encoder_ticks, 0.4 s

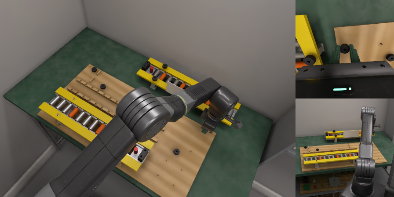R joints 67 67 43 0 70 -109, 277 -671 50, 1 0 -100, -67 74 0, 24. Torso joints 445. Base. Camera -32 -258 905, 51 -21 -84, -28 -96 6
2808,2807,2532,2051,2849,808,24,445,0,0,2048

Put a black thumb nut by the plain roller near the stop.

2775,2663,2749,2048,2779,843,0,445,0,0,2048
